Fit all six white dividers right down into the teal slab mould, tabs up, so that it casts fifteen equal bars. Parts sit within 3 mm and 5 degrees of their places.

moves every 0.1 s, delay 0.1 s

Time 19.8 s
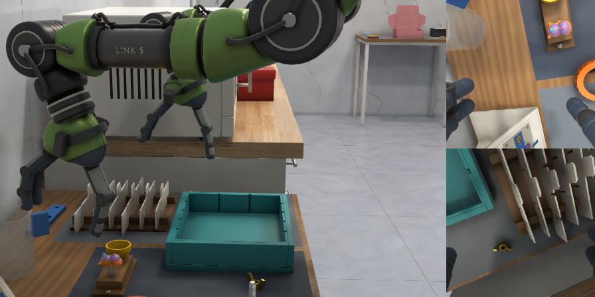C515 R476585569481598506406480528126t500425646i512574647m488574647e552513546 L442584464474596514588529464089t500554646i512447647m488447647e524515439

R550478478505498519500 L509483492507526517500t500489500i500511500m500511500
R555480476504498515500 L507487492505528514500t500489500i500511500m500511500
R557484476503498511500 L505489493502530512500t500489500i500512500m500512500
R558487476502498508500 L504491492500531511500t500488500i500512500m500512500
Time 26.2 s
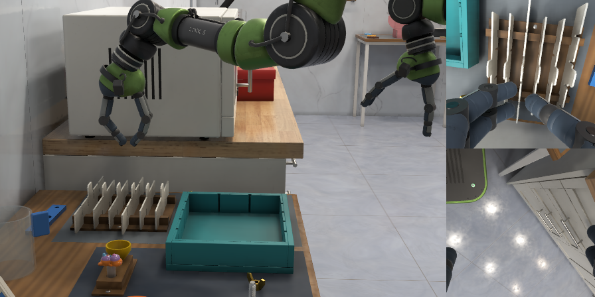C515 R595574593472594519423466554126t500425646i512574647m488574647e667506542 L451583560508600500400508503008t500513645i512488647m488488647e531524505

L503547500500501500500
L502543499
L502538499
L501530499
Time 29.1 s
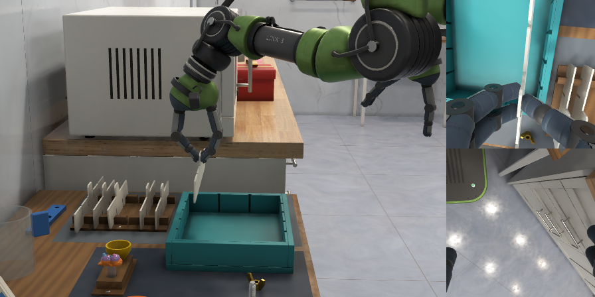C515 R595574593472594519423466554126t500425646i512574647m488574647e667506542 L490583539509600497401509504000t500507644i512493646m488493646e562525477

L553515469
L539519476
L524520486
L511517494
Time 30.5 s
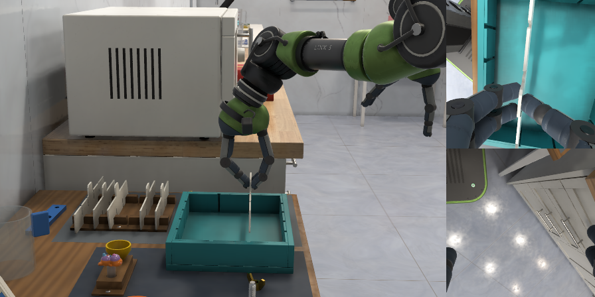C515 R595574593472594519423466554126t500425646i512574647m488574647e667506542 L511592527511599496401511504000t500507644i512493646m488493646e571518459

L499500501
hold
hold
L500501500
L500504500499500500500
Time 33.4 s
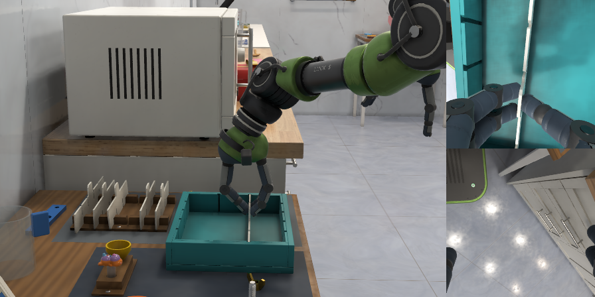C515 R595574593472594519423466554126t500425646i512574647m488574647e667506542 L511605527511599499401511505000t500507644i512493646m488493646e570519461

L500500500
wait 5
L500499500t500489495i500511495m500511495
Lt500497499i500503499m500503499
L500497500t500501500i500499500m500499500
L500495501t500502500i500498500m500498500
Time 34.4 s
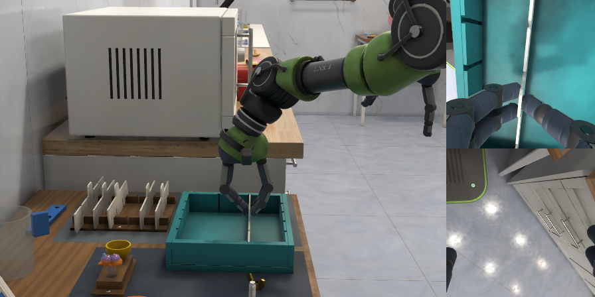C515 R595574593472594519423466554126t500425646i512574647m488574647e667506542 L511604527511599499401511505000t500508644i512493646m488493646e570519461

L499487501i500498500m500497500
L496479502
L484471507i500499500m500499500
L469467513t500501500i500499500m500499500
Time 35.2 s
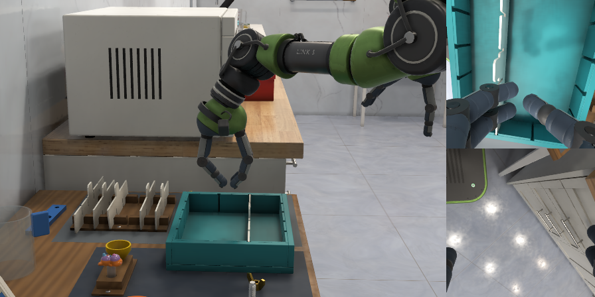C515 R595574593472594519423466554126t500425646i512574647m488574647e667506542 L496592533511599499401511505006t500512645i512488646m488489646e566523474

L436496527i500499500m500499500
L436497527
L436498527500500501500
L436499527
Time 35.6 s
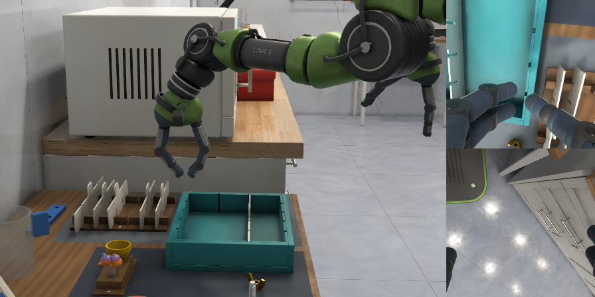C515 R595574593472594519423466554126t500425646i512574647m488574647e667506542 L478590541510599499401510504008t500513645i512488646m488488646e556526485

L436500527500500502500
L437500527
L437501527
L437502527501499501500
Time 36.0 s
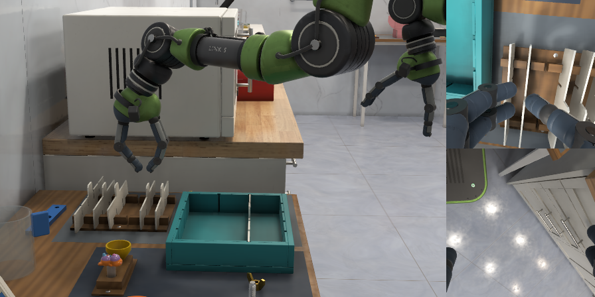C515 R595574593472594519423466554126t500425646i512574647m488574647e667506542 L458591549509600499401510504009t500513645i512488646m488488646e539526498

L438506526
L442509525
L455513519500500502500
L470515512
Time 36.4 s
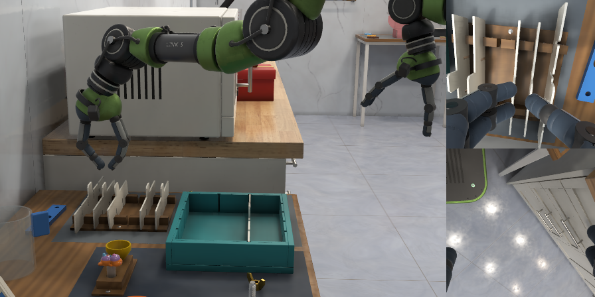C515 R595574593472594519423466554126t500425646i512574647m488574647e667506542 L438592558509600500400509503009t500513645i512487646m488488646e521521510

L486513506
hold
hold
hold
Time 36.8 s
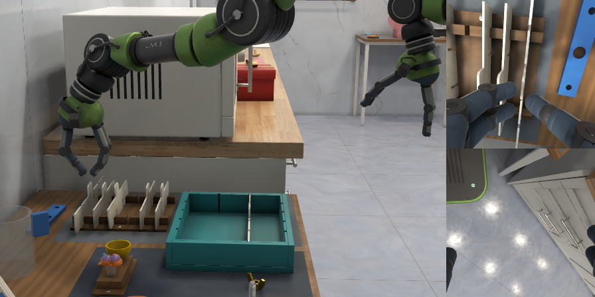C515 R595574593472594519423466554126t500425646i512574647m488574647e667506542 L430597561508600499400508503009t500513645i512487646m488488646e512516515

hold
hold
hold
L501499499
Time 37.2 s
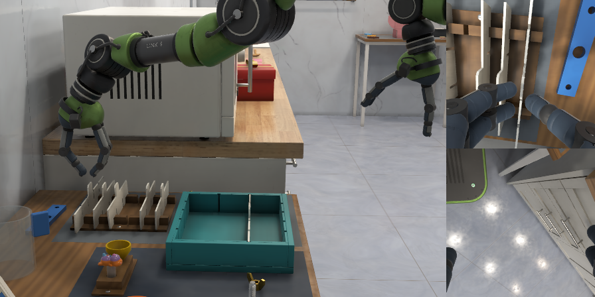C515 R595574593472594519423466554126t500425646i512574647m488574647e667506542 L430597561508600499400508503009t500513645i512487646m488488646e512516515

hold
L502499498
hold
hold
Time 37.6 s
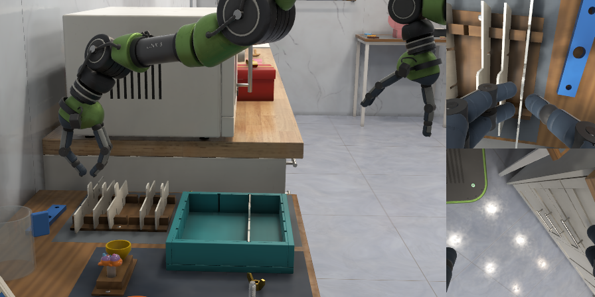C515 R595574593472594519423466554126t500425646i512574647m488574647e667506542 L430597561508600499400508503009t500513645i512487646m488488646e513516515

hold
L501505500
L501511500
L501517500501500499500
L501520500
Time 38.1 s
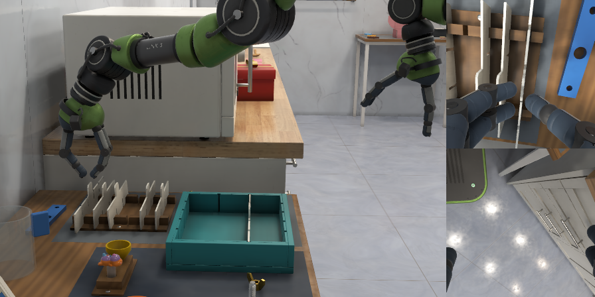C515 R595574593472594519423466554126t500425646i512574647m488574647e667506542 L430598561508600499400508503009t500513645i512487646m488488646e512516515

L501518499
L500514500
L500508499
L501504499
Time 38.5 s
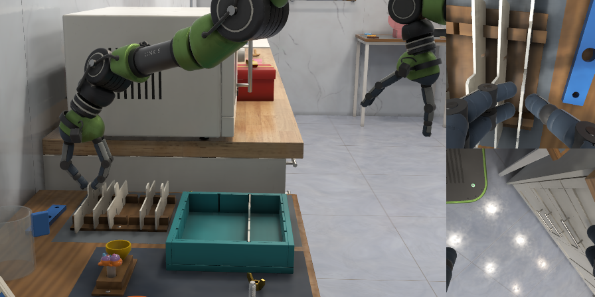C515 R595574593472594519423466554126t500425646i512574647m488574647e667506542 L430604561509600500400509503009t500513645i512487646m488488646e510515516

hold
hold
hold
hold
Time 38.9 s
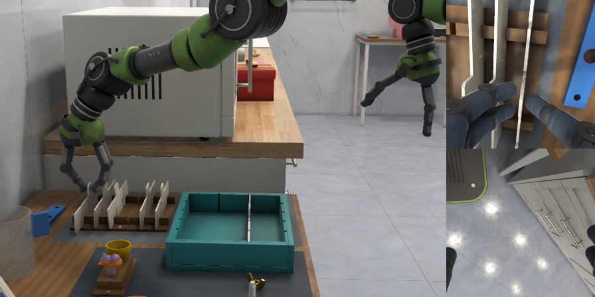C515 R595574593472594519423466554126t500425646i512574647m488574647e667506542 L430605561509600500400509503009t500513645i512487646m488488646e509514517

Lt500495500i500504500m500504500
hold
Lt500495500i500504500m500504500
Lt500495500i500505500m500504500
L501495500t500499500i500505500m500502500
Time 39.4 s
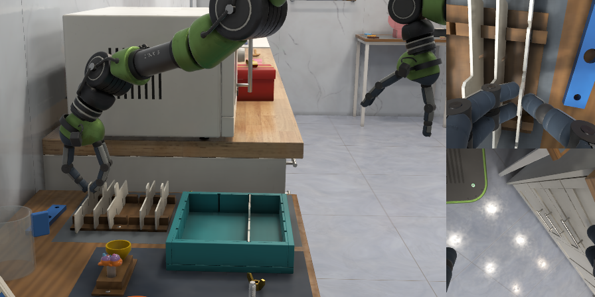C515 R595574593472594519423466554126t500425646i512574647m488574647e667506542 L430605561509600500400509503001t500509646i512491647m488491647e509514517

L501487500t500495498i500503499m500503499
L501474499t500487493i500508495m500509495
L502459498t500480488i500513492m500515492
L511451494t500480488i500515492m500515492
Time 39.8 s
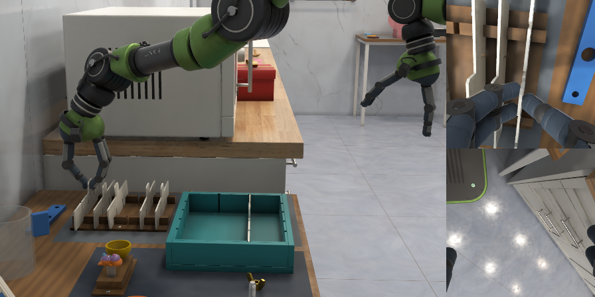C515 R595574593472594519423466554126t500425646i512574647m488574647e667506542 L430601561508600500400508503000t500507645i512492646m488492646e512516515

L527452486m500515493
L543462478499500500500t500482490
L555473472
L560483469498500499500
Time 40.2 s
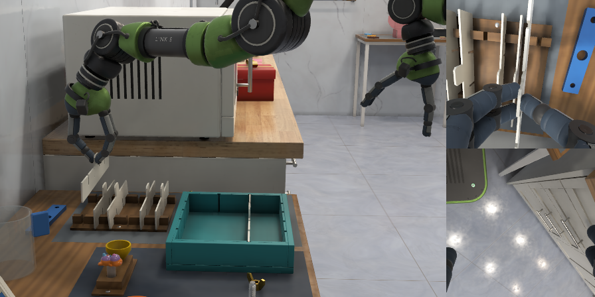C515 R595574593472594519423466554126t500425646i512574647m488574647e667506542 L438587557508600500400508503000t500506644i512492646m488492646e525522507

L562490467
L563495467498501498500
L563498467
L563499467498501498500
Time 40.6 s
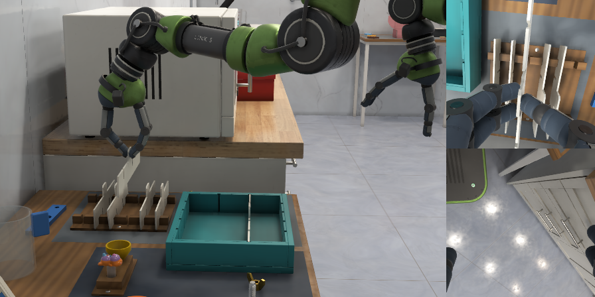C515 R595574593472594519423466554126t500425646i512574647m488574647e667506542 L455584548508600499400509503000t500506644i512492646m488492646e538526498

L562501467
L562503467498500499500
L562505468
L559509470498500499500
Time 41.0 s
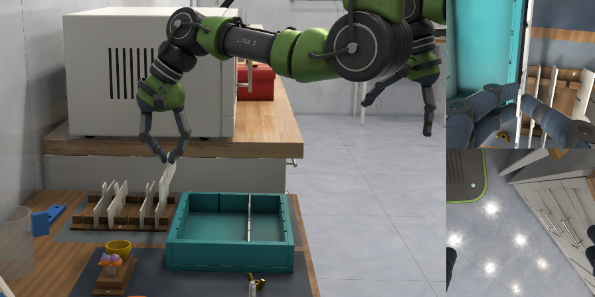C515 R595574593472594519423466554126t500425646i512574647m488574647e667506542 L475584538510599497401510504000t500506644i512492646m488492646e555526486

L552514473
L539518479
L524520487
L511517494500500499500
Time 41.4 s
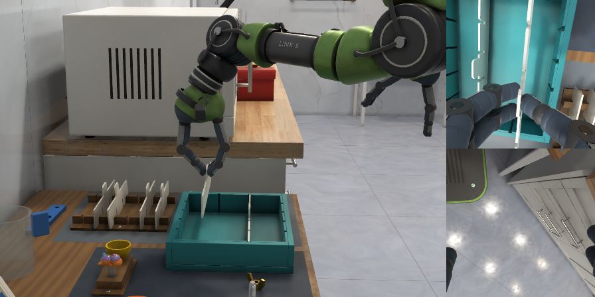C515 R595574593472594519423466554126t500425646i512574647m488574647e667506542 L493587529510599495401510504000t500506644i512492646m488492646e568523473

L504511498
hold
hold
hold
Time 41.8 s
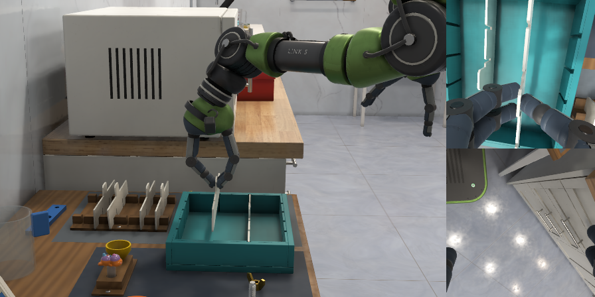C515 R595574593472594519423466554126t500425646i512574647m488574647e667506542 L495592527511599495401511504000t500506644i512492646m488492646e570522471

hold
L500501500
L499503501501501500500
L498505501
L499507501
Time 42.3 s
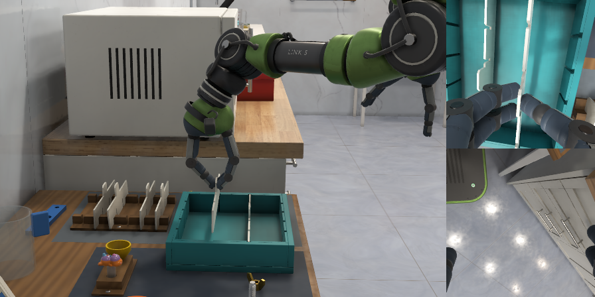C515 R595574593472594519423466554126t500425646i512574647m488574647e667506542 L495592527511599496401511504000t500506644i512492646m488492646e570522471

L500507501t500483491i500516492m500516492
L500506502
L500504502
L500505501501500500500
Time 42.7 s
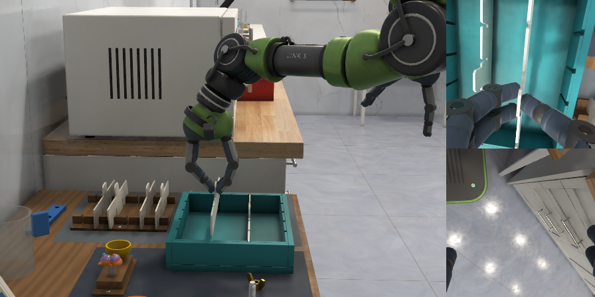C515 R595574593472594519423466554126t500425646i512574647m488574647e667506542 L495595528511599496401511505000t500506644i512492646m488492646e569522472

L500506500
L500507499502500499500
L500507499502500499500
L500507498502500500500
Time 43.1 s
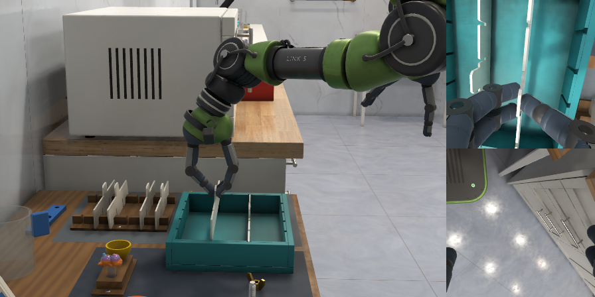C515 R595574593472594519423466554126t500425646i512574647m488574647e667506542 L495597528512599498401512505000t500506644i512492646m488492646e569522472

L500507498502500500500
L500507498
L500507499
L500508499501500500500
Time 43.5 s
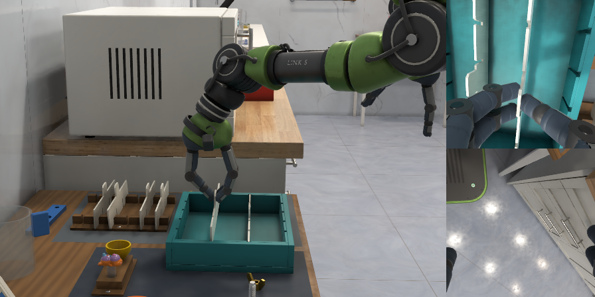C515 R595574593472594519423466554126t500425646i512574647m488574647e667506542 L495599527512599499401512505000t500506644i512492646m488492646e570522472

L500508500
L500508500
L500507500
L500507500
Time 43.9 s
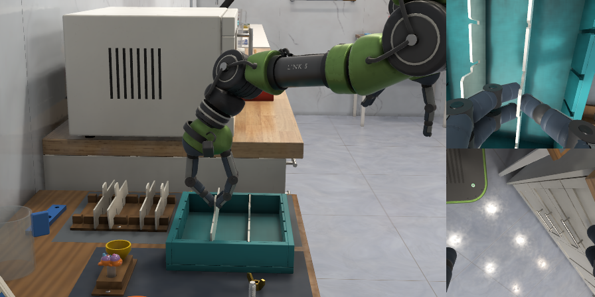C515 R595574593472594519423466554126t500425646i512574647m488574647e667506542 L495601527512599500401512505000t500506644i512492646m488492646e570522473

L500507500
L500507500
L500508500
L500506500
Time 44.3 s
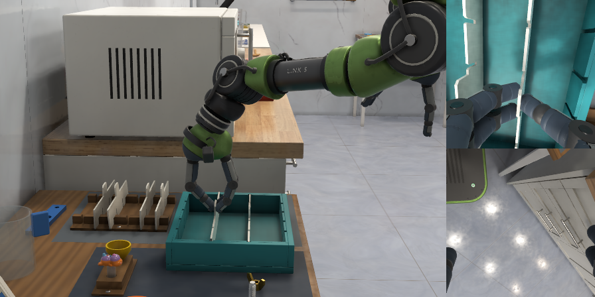C515 R595574593472594519423466554126t500425646i512574647m488574647e667506542 L495604527512599500401512505000t500506644i512492646m488492646e570523473

L500504500
L500500500
hold
hold
L500500500
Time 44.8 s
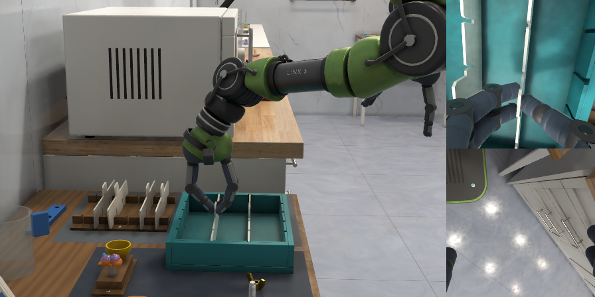C515 R595574593472594519423466554126t500425646i512574647m488574647e667506542 L495604527511599500401511505000t500506644i512492646m488492646e569523473

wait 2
L500499500t500486493i500513494m500513494
Lt500495498i500505498m500505498
L500497500t500501500i500499500m500499500
L500495500t500502500i500498500m500498500
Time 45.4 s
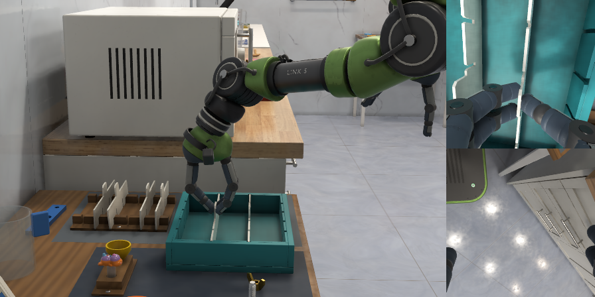C515 R595574593472594519423466554126t500425646i512574647m488574647e667506542 L495604527512599500401511505000t500507645i512492646m488492646e569523473

L500486500t500502500i500497500m500497500
L498477500
L489464500
L476456501500500501500t500502500
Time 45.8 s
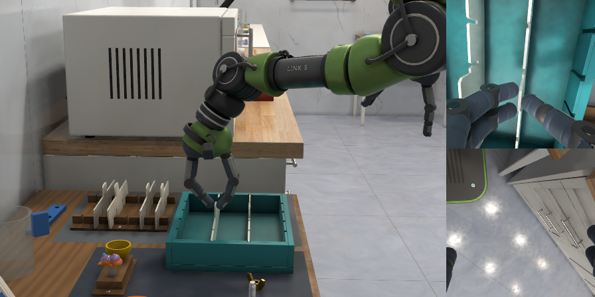C515 R595574593472594519423466554126t500425646i512574647m488574647e667506542 L495600527511599500401511505003t500510645i512489646m488489646e570522473

L459457502t500503500
L446466503500499501500m500499500
L436478503499499501500i500499500
L431487503t500501501
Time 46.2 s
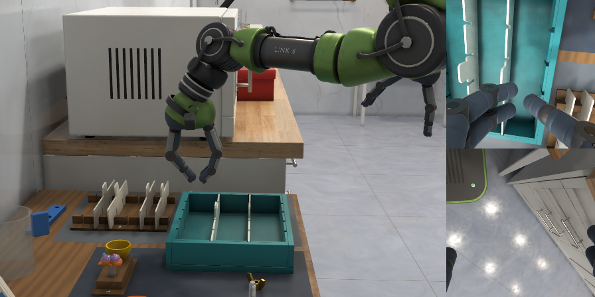C515 R595574593472594519423466554126t500425646i512574647m488574647e667506542 L485588528511599501401511505006t500512645i512489646m488489646e567524478

L429494503499499501500
L428497503500500502500
L430499503500500502500
L433499502500500502500
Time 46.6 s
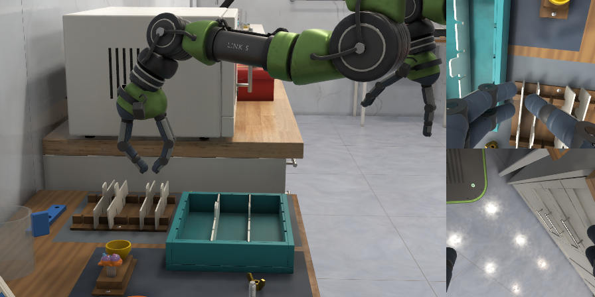C515 R595574593472594519423466554126t500425646i512574647m488574647e667506542 L462585529510599500401510504008t500513646i512488646m488488646e551527489

L444500502
L457500501
L475500501
L488500500500499501500
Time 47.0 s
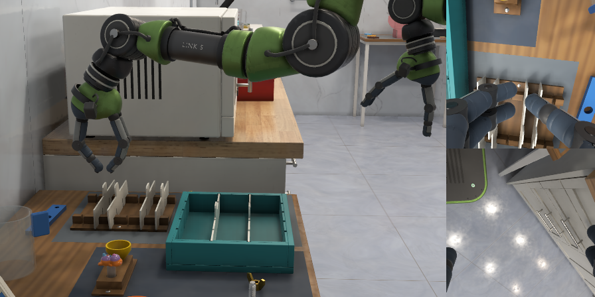C515 R595574593472594519423466554126t500425646i512574647m488574647e667506542 L443585530509600500400509504008t500513646i512488646m488488646e535526496

Li500500501
hold
hold
hold
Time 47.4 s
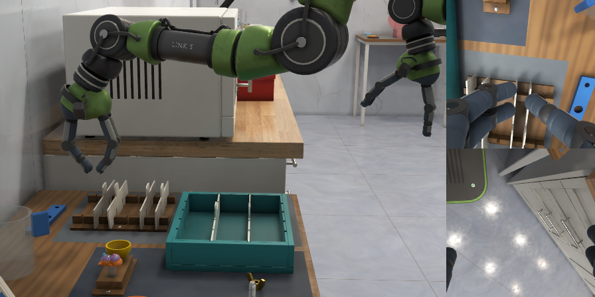C515 R595574593472594519423466554126t500425646i512574647m488574647e667506542 L440585530508600500400508503008t500513646i512487647m488488646e533525497

B500496500
B499486500
B499471500
B498457500
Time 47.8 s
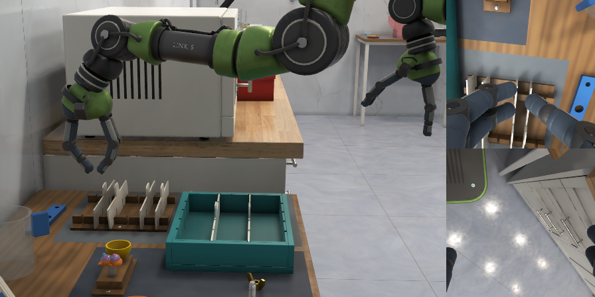C515 R596574594472594520423466553126t500425646i512574647m488574647e670506546 L441586531509600500400509503008t500513646i512488647m488488646e537525501

B498446500
B497441500
B497442500
B497449500
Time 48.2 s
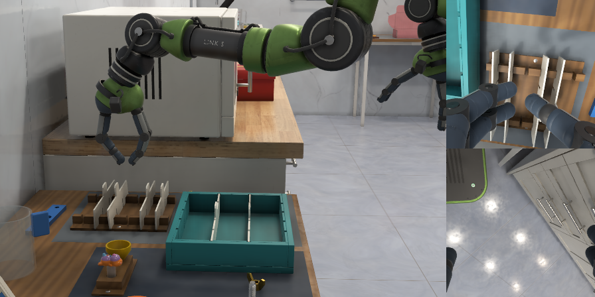C515 R612574612472594519423466554126t500425646i512574647m488574647e685506562 L457585549508600500400508503008t500513646i512488647m488488646e552525518

L498501496500500500500 B498459500
B499473500
B500489500
hold
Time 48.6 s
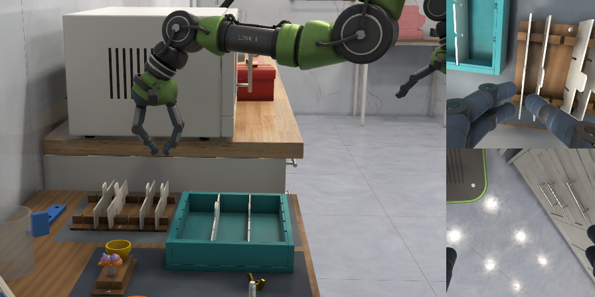C515 R623575623472594519423466554126t500425646i512574647m488574647e694506572 L468585560508600499400508503008t500513646i512488647m488488646e560525527

hold
hold
hold
hold
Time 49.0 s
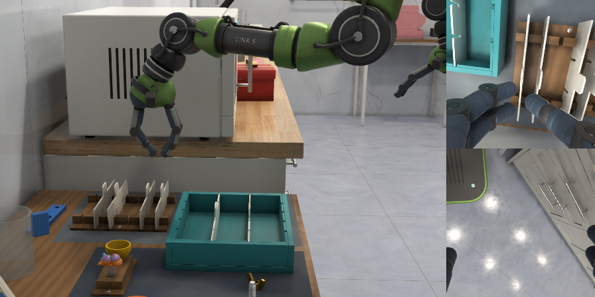C515 R621574622472594519422466553126t500425646i512574647m488574647e694506572 L466586559508600500400508503008t500513646i512488647m488488646e560525527

hold
hold
hold
hold
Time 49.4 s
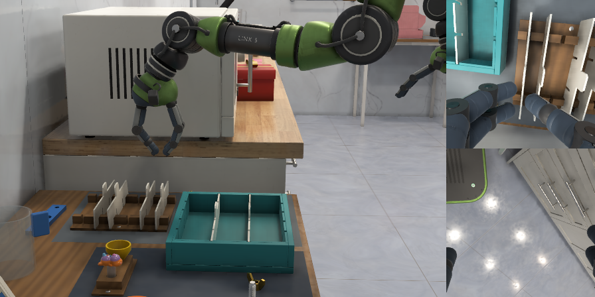C515 R622574623472594519423466554126t500425646i512574647m488574647e694506572 L467585560508600499400508503008t500513646i512488647m488488646e560525527

L500509499
L501519499
L502531500
L502538500
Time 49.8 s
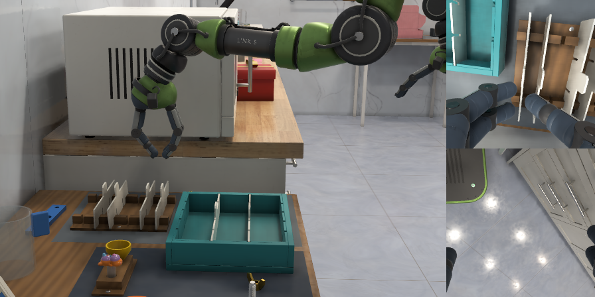C515 R622574623472594519423466554126t500425646i512574647m488574647e694506572 L467589559508600500400508503008t500513646i512488647m488488646e560525527

L502540500
L502538500
L501530500
L501522499
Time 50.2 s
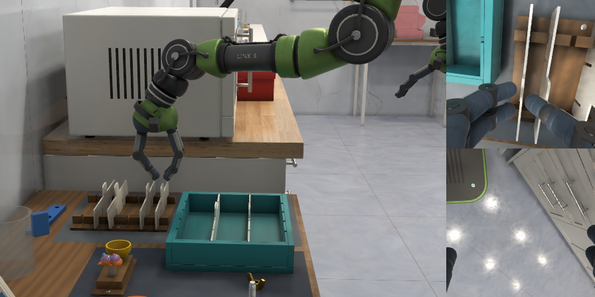C515 R622574623472594519423466554126t500425646i512574647m488574647e694506572 L467600560508600500400508503008t500513646i512488647m488488646e559525528

L501513499
hold
hold
hold
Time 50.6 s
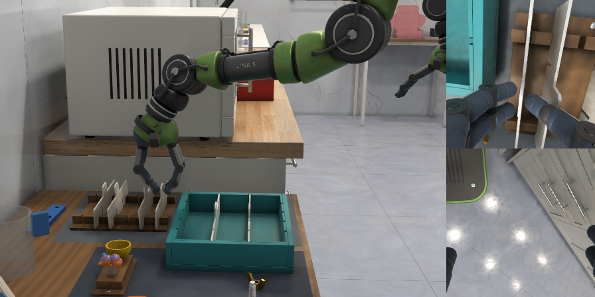C515 R622574623472594519423466554126t500425646i512574647m488574647e694506572 L467606559508600500400508503008t500513646i512488647m488488646e558525528

hold
Lt500494500i500506500m500504501
hold
Lt500494499i500506499m500504500
Lt500499499i500502499m500506499
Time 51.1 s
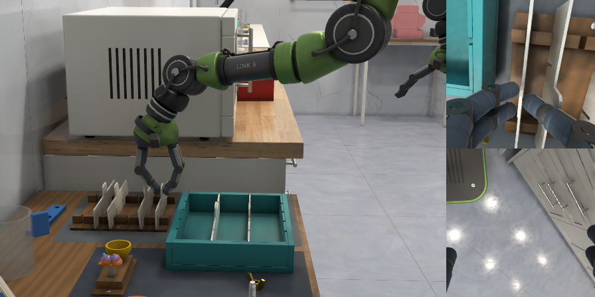C515 R622574623472594519423466554126t500425646i512574647m488574647e694506572 L467606559508600500400508503002t500509646i512491647m488490647e558525528

Lt500492496i500507497m500506497
Lt500484492i500513494m500511495
Lt500478488i500517492m500515493
Lm500515493
